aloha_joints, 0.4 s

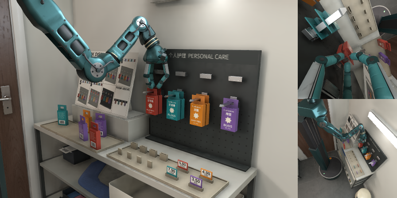R joints -25 31 103 -29 -105 -145, 517 154 265, -3 2 -100, -90 43 3, 21, tips 0 -18 152, 15 9 152, -17 10 153. Torso joints 840. Base. Camera 265 -838 427, 22 95 -21, 97 -23 0
[-0.441, 0.547, 1.795, -0.511, -1.839, -2.525, 0.14, 0.000, -0.018, 0.152, 0.015, 0.009, 0.152, -0.017, 0.010, 0.153, 0.840, 0.000, 0.000, 0.000]

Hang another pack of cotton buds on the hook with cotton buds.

[-0.563, 0.427, 2.067, -0.640, -1.919, -2.591, 0.16, 0.000, -0.020, 0.152, 0.017, 0.010, 0.152, -0.018, 0.010, 0.153, 0.839, 0.000, 0.000, 0.000]
